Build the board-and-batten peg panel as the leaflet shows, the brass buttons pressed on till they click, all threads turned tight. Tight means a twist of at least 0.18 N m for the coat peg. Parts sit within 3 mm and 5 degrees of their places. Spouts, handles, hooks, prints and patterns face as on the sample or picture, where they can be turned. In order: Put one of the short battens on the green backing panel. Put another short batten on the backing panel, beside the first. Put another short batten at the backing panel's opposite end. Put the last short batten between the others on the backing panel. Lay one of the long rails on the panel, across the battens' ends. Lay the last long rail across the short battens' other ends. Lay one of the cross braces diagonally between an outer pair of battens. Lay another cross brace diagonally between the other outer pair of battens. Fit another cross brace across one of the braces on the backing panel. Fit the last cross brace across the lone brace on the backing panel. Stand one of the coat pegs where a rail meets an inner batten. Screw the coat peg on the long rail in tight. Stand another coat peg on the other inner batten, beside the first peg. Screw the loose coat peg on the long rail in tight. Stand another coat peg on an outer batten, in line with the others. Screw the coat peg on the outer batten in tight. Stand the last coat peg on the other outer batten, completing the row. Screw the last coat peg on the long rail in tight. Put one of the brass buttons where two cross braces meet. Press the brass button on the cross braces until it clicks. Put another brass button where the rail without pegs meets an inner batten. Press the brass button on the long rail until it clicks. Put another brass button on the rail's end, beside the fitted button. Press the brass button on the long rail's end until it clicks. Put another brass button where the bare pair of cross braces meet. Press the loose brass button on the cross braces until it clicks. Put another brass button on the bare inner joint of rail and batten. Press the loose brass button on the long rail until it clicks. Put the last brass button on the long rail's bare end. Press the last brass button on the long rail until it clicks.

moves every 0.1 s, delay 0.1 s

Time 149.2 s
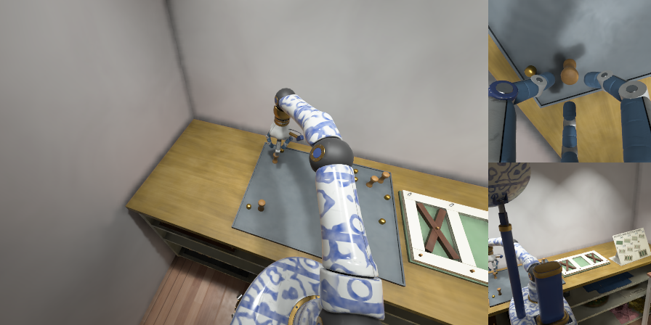C551 R537670407501600499406501465042t500471647i525514646m475514647e551595329

hold
R500504500500500501500
R500508499
R500511500500500501500
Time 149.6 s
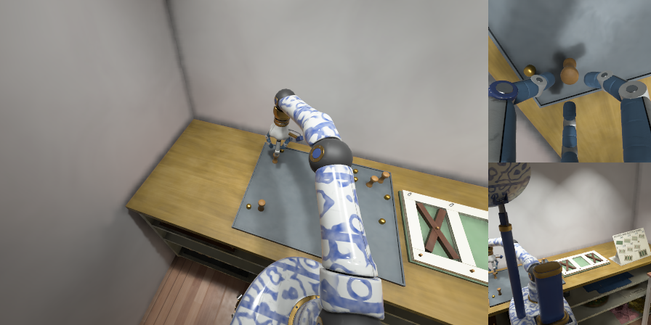C551 R536671408500600499406500465042t500471647i525514646m475514647e551595329

R500511500
R500514500
R501516500t500503500i498499500m503499500
R501513500t500509500i493496500m507496500
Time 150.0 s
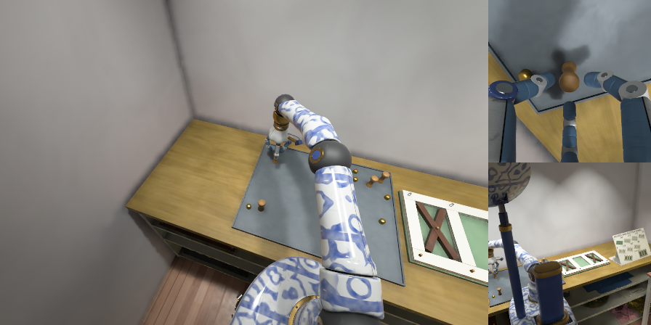C551 R536677408500600499406499465042t500471647i525514646m475514647e552597330

R500507500t500512500i490494500m510494500
R500504499t500506500i495497500m505497500
R500503499t500504498i494497498m506496498
Rt500508496i490495495m510494495
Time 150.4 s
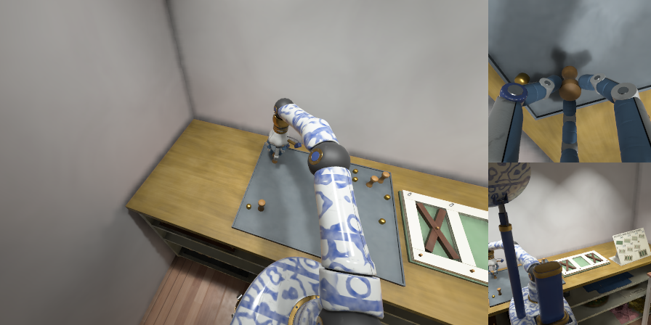C551 R536680408500600499406500465025t500480647i518510647m482510647e552599330

Rt500511495i487493493m514492493
hold
hold
hold
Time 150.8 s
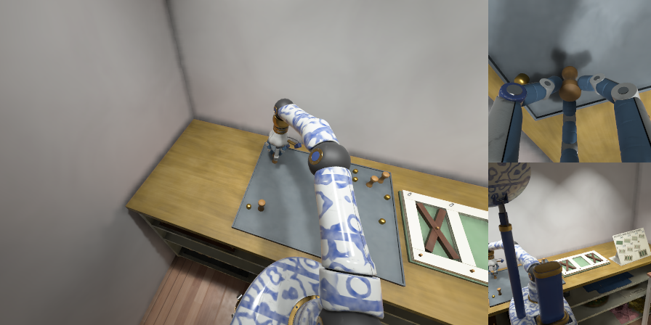C551 R536680407500600499406500465023t500481646i517510646m483510646e552599330

hold
R502491500
R505482498500499500500
R514474495501498500500e516480494
R524471491500497501500
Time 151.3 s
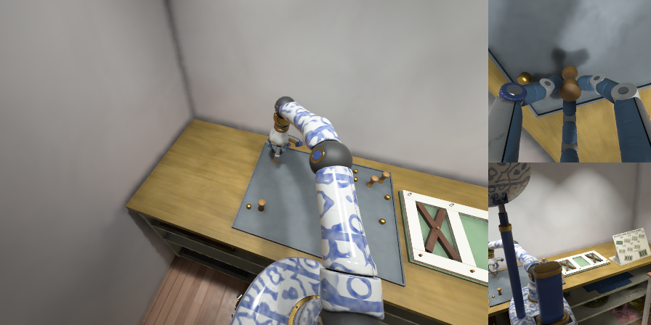C551 R537676407500600499407500464023t500481646i517510646m483510646e553597329

R536472487500496501500
R543476484500495500500
R548480482500494500500
R550485481499494500500
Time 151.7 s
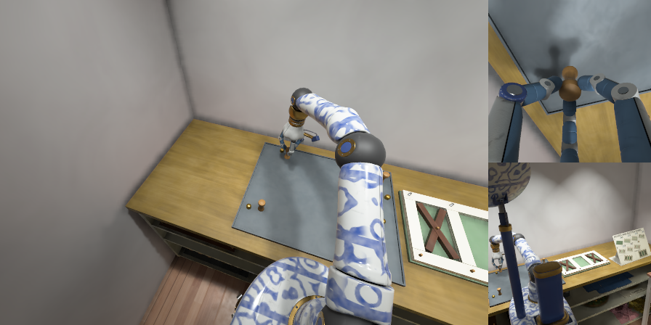C551 R551665402499600500409500459023t500481646i517510646m483510646e565585324

R552489481499494500500
R553491480500494500500
R552494480500494500500
R552495480500494500500
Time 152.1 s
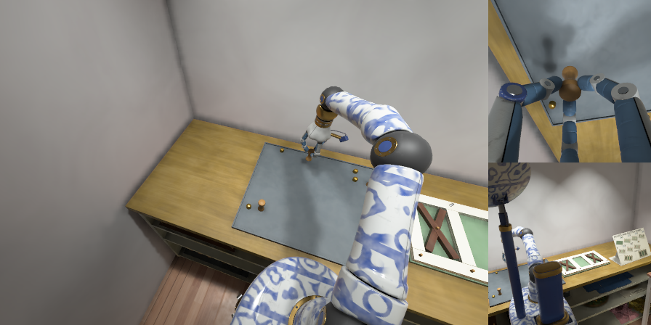C551 R573660394499600500413499451023t500481646i517510646m483510646e578577315

R552497481500494500500
R552498481500494500500
R552500480499494500500
R552502480499495500500
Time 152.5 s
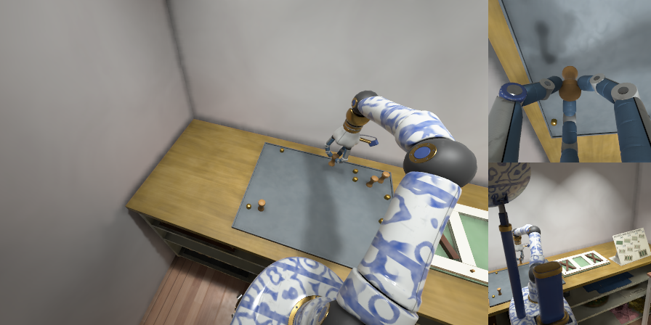C551 R595659386499600501418499443023t500481646i517510646m483510646e589575307

R550503482500495500500
R547504482500495500500
R537506486500496500500
R526507490500497499500
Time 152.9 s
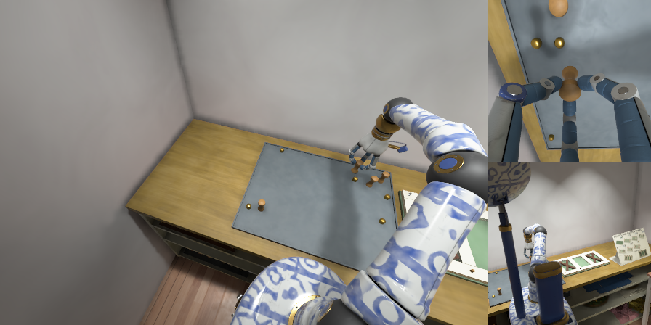C551 R617660378498600500422499437023t500481646i517510646m483510646e598577302

R515505495500498499500
R505502498i489493494
hold
hold
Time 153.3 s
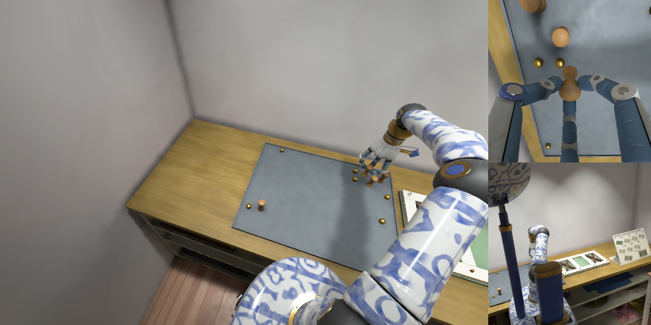C551 R624662375498600500425499434023t500481646i517509646m483510646e601579300

hold
hold
B500496500
B500489500
B500481500
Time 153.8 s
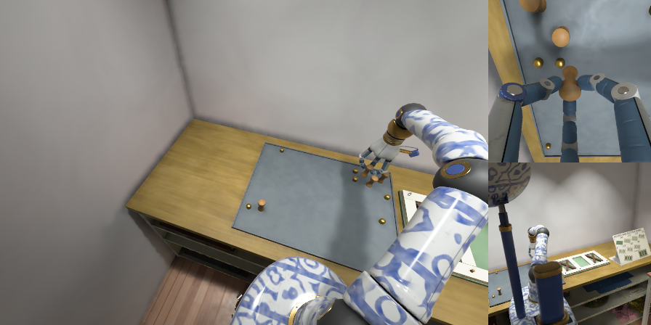C551 R624662375499600500425499434023t500481646i518509646m483510646e601579300

B500473500
B500466500
B501459500
B501454500
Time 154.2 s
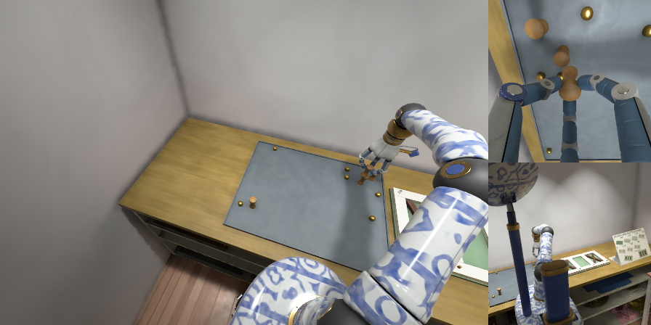C551 R624662375499600500425499434023t500481646i518509646m483510646e601579300

B501449500
B500446500
B500443500
B500442501
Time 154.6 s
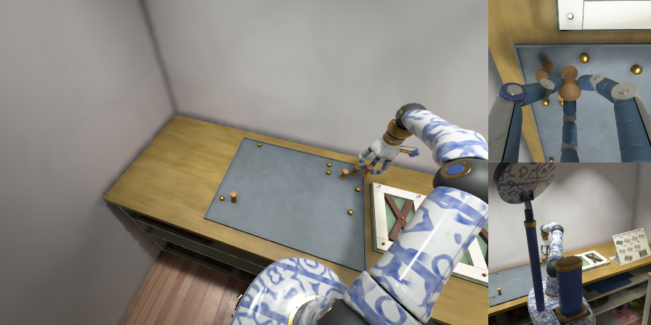C551 R624662375499600500425499434023t500481646i518509646m483510646e601579300

Rm512491493 B501443500
B501443500
B501444500
B500448500
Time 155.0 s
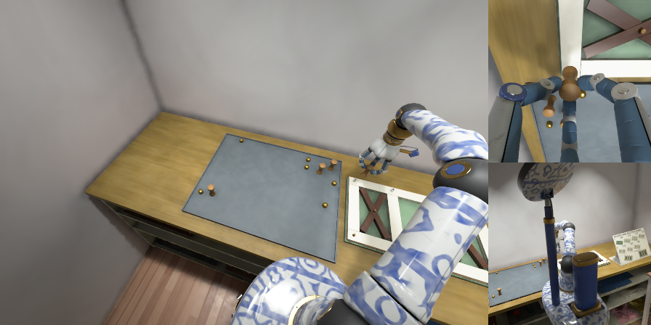C551 R624662375499600500425499434023t500481646i517509646m483509646e601579300

B500453500
B500457500
B500463500
B500470500
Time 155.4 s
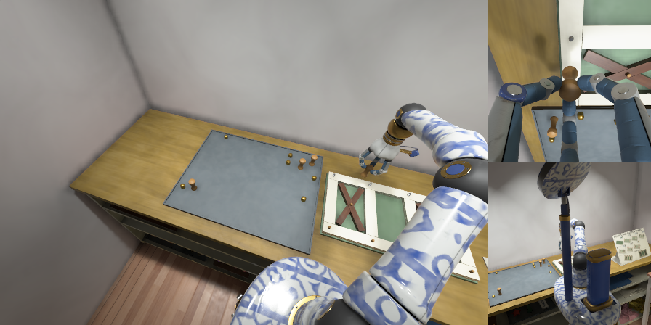C551 R624662375498600500425499434023t500481646i517509646m483509646e600579300

B501477500
B501485500
B500493500
hold
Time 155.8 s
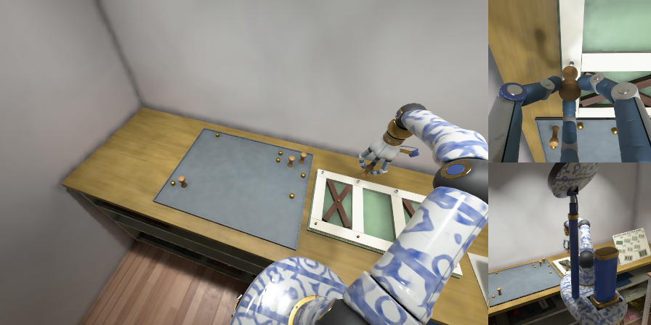C551 R624662375498600500425499434023t500481646i517509646m483509646e601579300

hold
hold
hold
hold
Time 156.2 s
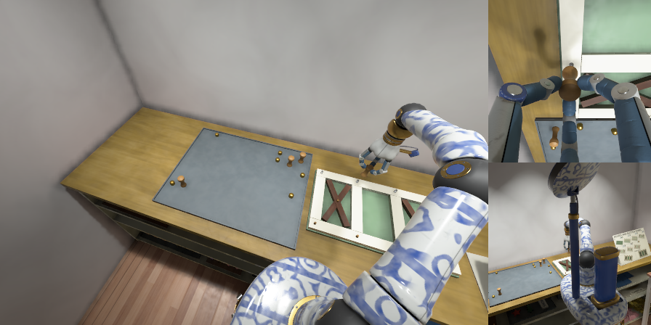C551 R624662375499600500425499434023t500481646i517509646m483509646e601579300

R500501500
R499503500
R499504500
R499505499
R499506499
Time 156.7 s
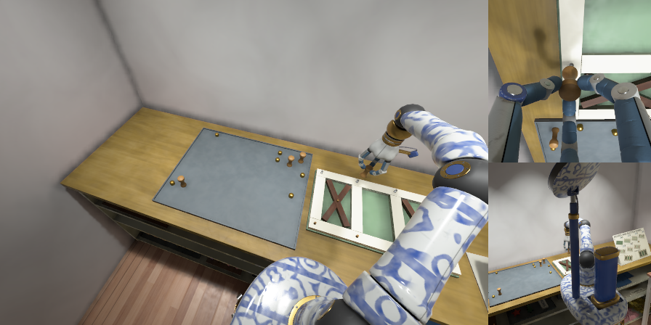C551 R624663375499600500425499434023t500481646i517509646m483509646e601580300

R499505500
R498505500501500500500
R498505500
R499505499
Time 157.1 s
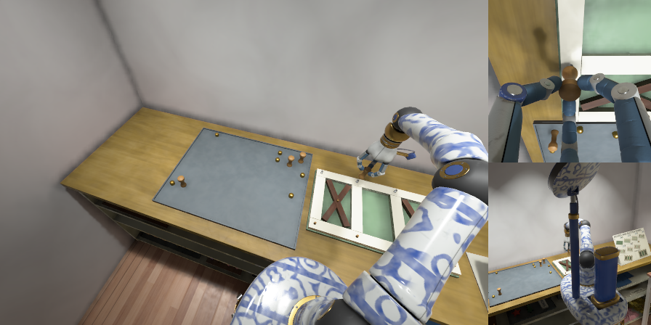C551 R623666375499600501425499434023t500481646i517509646m483509646e601580300

R499505499
R499505500
R499505500
R499506500
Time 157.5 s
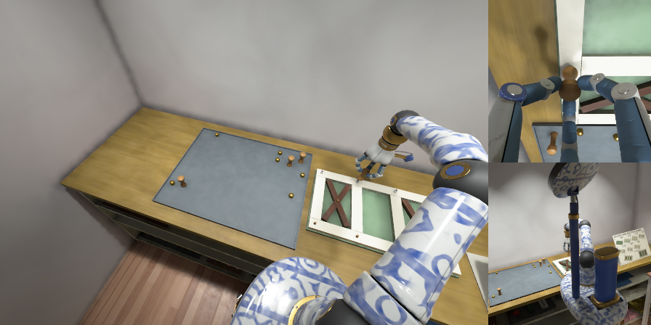C551 R623668375498600501425499434023t500481646i517509646m483509646e601580300

R499506499
R499506499
R500506500
R500505500
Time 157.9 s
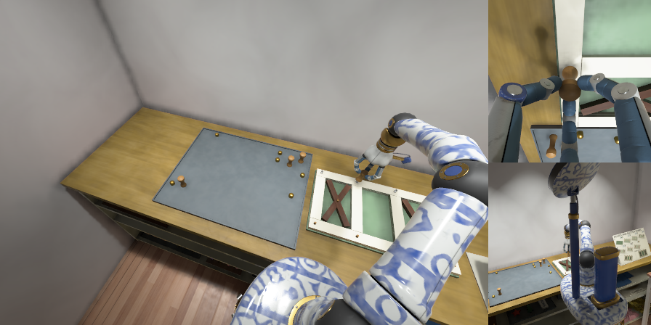C551 R622670375498600501425499434023t500481646i517509646m483509646e601581300

R500505500
R500505500
R500505500
hold
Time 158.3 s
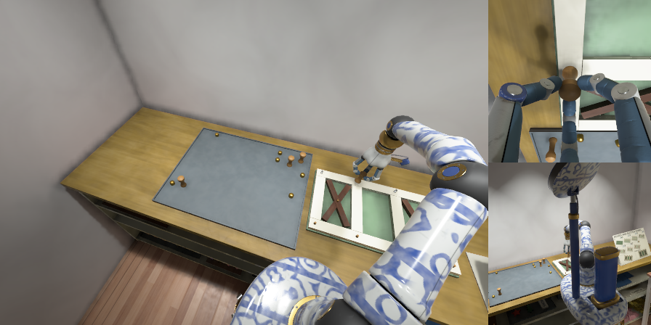C551 R622673375498600501425499434023t500481646i517509646m483509646e602583301

hold
hold
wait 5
R501500499500523500500t500512495i487492494m515490492
R501500499500546500500t500514493i485491492m517489490
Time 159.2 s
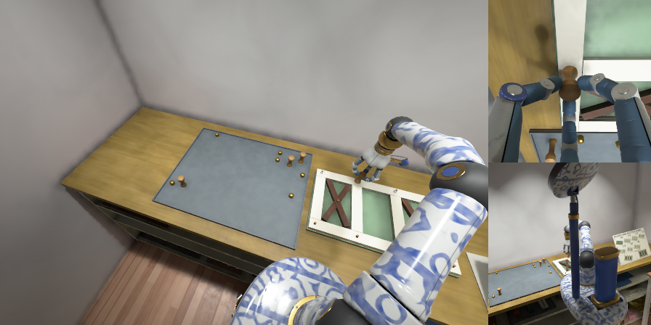C551 R622674375499600501422499437023t500481646i517509646m483509646e602583301

R500500500500556500500
R501500500500557501500t500514493i484491492
R501499500499557501500m517488489
R500499500499557501500
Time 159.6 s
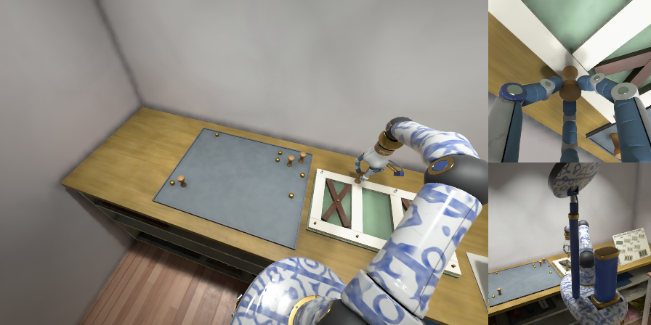C551 R622674375499600502401499513022t500482646i517509646m483510646e598580303

R500500500500557501500
R500499500500556501500
R500499500499556501500
R501500500499557500500
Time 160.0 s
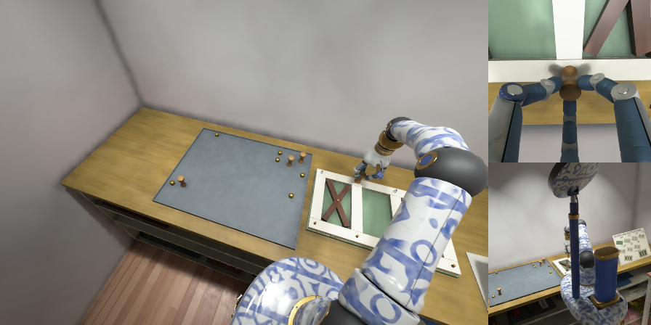C551 R622674375498600501443498582022t500482646i518509646m484510646e594578306

R500499500499557500500
R500499500500556500500
R500499500500557501500
R501499500500557501500
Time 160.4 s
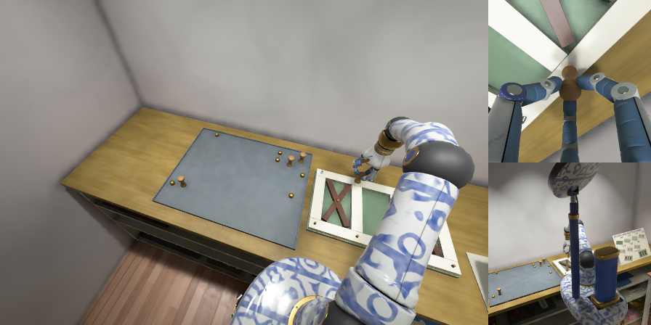C551 R622674375499600501523499597022t500482646i518509646m484510646e589577309

R501499500500557500500
R500499500499556500500
R500499501499556500500i482492491m515488490
R501499501500556500500
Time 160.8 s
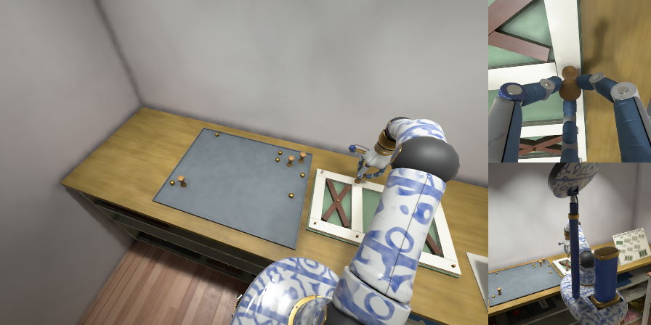C551 R622674375498600501587501548022t500481646i518508646m484509645e584577312

R501499500500557500500
R501499500500557501500
R501499500500557501500
R500499500499554500500t500511495i488495494m512491493
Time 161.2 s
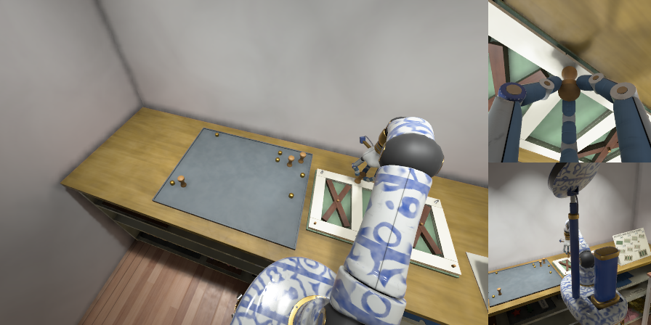C551 R622674375498600501597502477022t500481646i517508646m483508645e580577314

R500499500499545500500t500504498i496498498m505497498
R500499500500531500500t500499500i501500500m500501500
R501499500500505500500i501500500m500501500
R500499500500479500500t500498500i502501500m499501500
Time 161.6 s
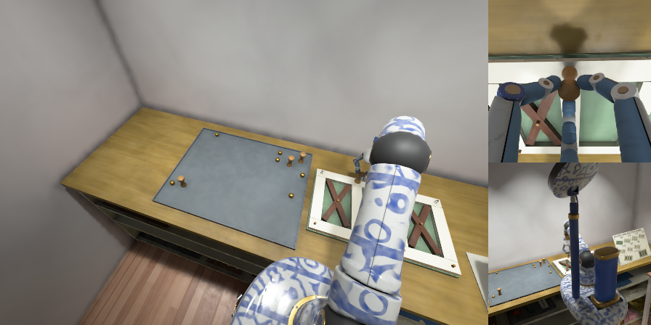C551 R622674375499600501563502422025t500479646i518509646m482510646e576578317

R500500500500460499500t500498500i502501500m499500500
R500500499500451499500t500495500i505503500m497502499
R500500499500447500500i504503500m496503499
R500500500500446500500t500496500i503503500m496503500
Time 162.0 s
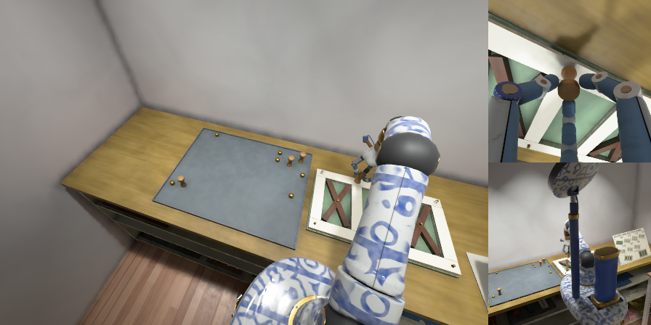C551 R622674375499600501596501471032t500475646i521511646m479511646e578578315

R500500500501446500500
R500500500501445500500
R501500499500446499500
R500500500500447499500
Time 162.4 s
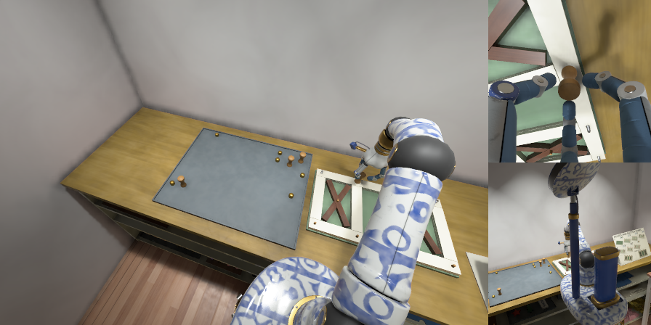C551 R622674375499600501587501549038t500473646i523513646m476513646e583577312

R499500500501447500500
R500500500501446500500e514501491
R501499500500446499500
R500499500500446499500
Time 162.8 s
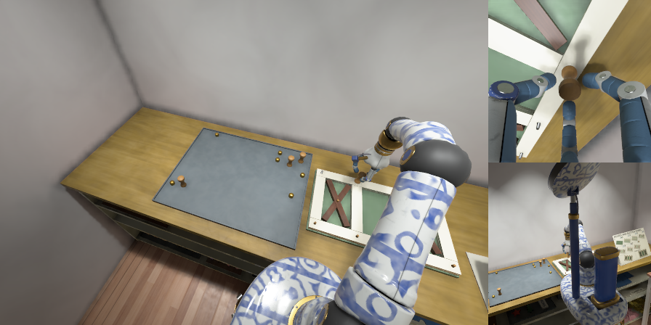C551 R622674375499600501526499596038t500473646i523513646m476513646e588577309

R499500500500446500500
R500500499500446500500
R501500500501446499500
R500500500501446499500
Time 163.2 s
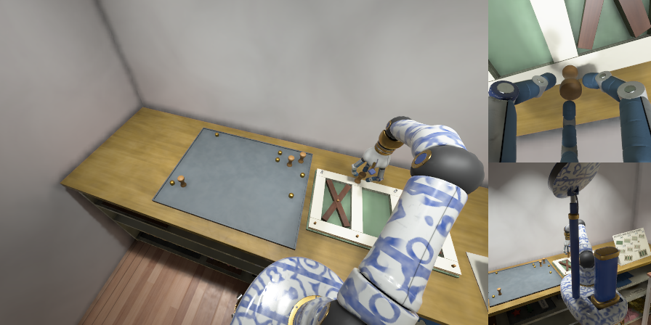C551 R622673375499600501449498586038t500473646i523513646m476513646e592578307

R499500500500446500500
R500500500500446500500t500502500i499499500m502500500
R500500500501446499500t500508500i494497500m506497500
R500500499501450499500t500511500i491495500m509495500
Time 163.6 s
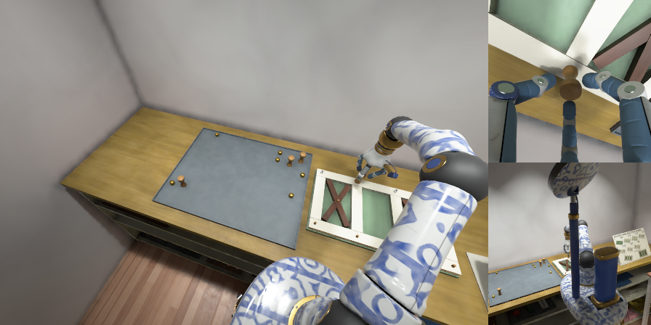C551 R622673375498600501406498533038t500473646i523513646m476513646e596580304

R500500499500469500500t500503500i498499500m502499500
Rt500504499i494497498m506497498
Rt500508496i488493494m513494494
R500500500t500512495i484491492m516491492
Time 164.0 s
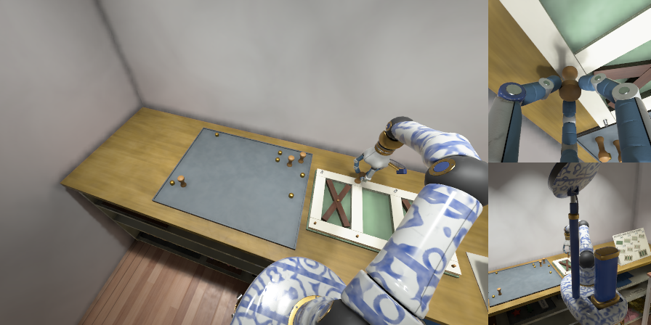C551 R622674375498600501401499485025t500480646i518510646m482510646e599581303

R500500500500504500500t500508496i488493494m512494494
R500500500500523500500
R500500500500544500500
R500499500500554500500t500508496i487493494m512493494
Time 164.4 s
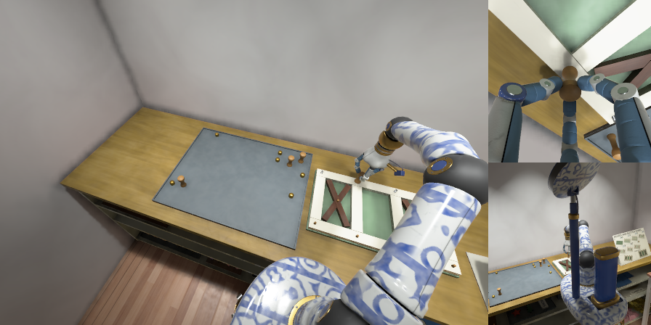C551 R622674375499600501400498508023t500481646i517509646m483510646e598580303

R500499500499557501500t500510495i485493492m513491493
R501499500499557501500t500512495i483492491m515490492
R501499500500557501500t500512494i482491490m516490491
R501499500500557500500
